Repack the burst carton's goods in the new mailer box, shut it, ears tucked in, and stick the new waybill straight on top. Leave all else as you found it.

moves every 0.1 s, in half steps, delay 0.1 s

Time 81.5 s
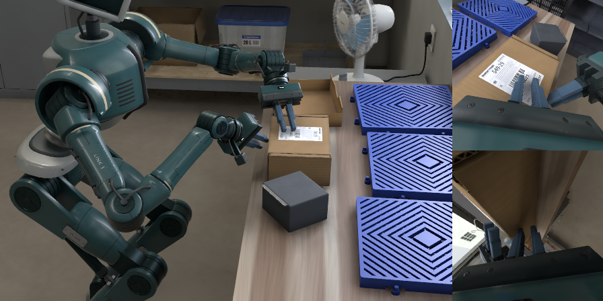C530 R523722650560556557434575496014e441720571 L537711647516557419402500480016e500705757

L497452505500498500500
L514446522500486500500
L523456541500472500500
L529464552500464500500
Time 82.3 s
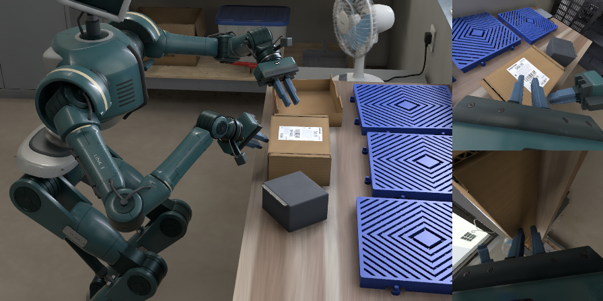C530 R523722650560556557434575496014e441720571 L543696661541557429414500450016e499697767

L515484530500480500500
L509492517500488500500
hold
L500500500
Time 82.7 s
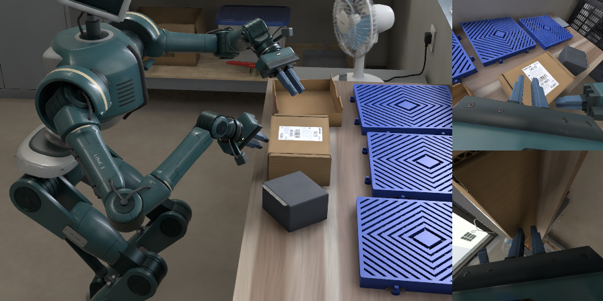C530 R523722650560556557434575496014e441720571 L546693667550557435421500439016e499696768

hold
R498500498
R479494493e488490486
R460488488e474486474
R453486485
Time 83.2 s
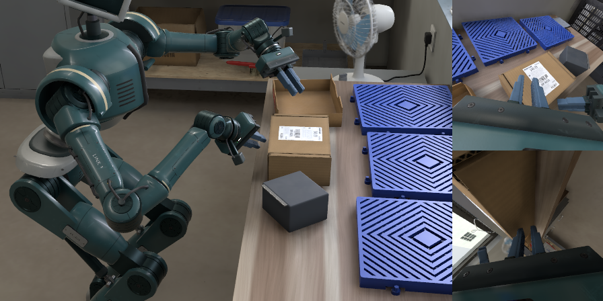C530 R519720649560556557434575496014e438718568 L546693667551557435421500438016e499696768

R457488487
R474494492
R489498498
hold
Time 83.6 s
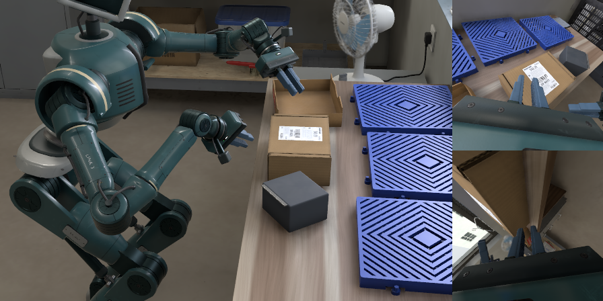C530 R513719647560556557434575496014e434717565 L546693667551557435421500438016e499696768

hold
R494486489500500500540 L495496509500500500540
R488472478500500500540 L489490520500500500540
R480458467498500500540 L481484531500500500540
R477450459498500500540 L478480540500500500540
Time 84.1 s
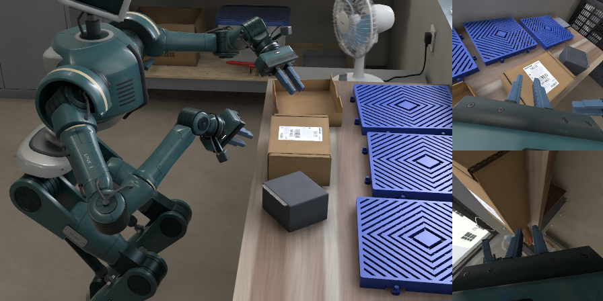C530 R512716645560556557434575496025e433715563 L545693669551557435421500438027e498696770

R474444453500500500540 L476480542500500500540
R477446455500500500537 L478482538500500500535
R480456465 L482486529
R486468476 L489490522
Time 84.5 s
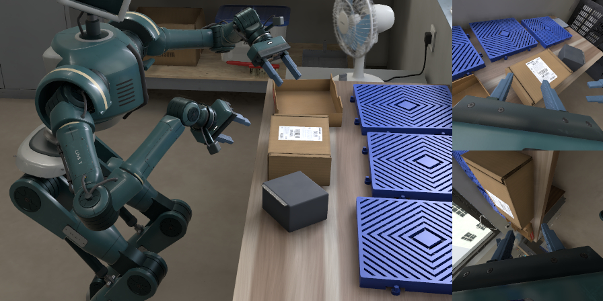C530 R506705636560557556434575496061e427708557 L540689677551557435421500438063e494694777

R494484487 L494494511
hold
L500500500
hold
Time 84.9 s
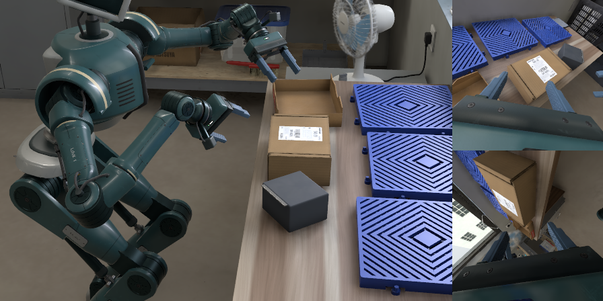C530 R504700633560557557434575496080e425705555 L539687680551557435421500438080e493693780

hold
hold
hold
hold
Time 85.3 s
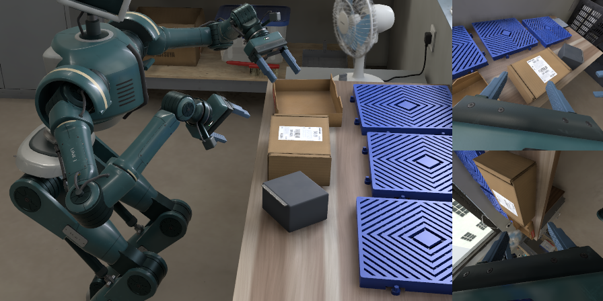C530 R504700633560557557434575496080e425705555 L539687680551557435421500438080e493693780

hold
hold
hold
hold
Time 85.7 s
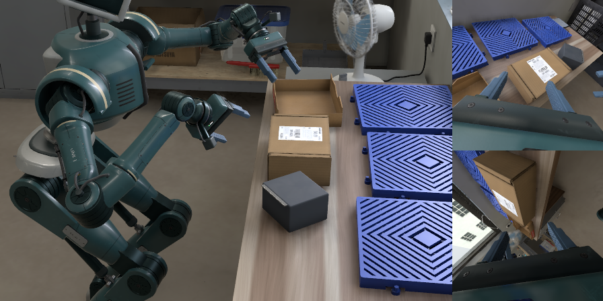C530 R504700633560557557433575496080e425705555 L539687680551557435421500438080e493693780

done
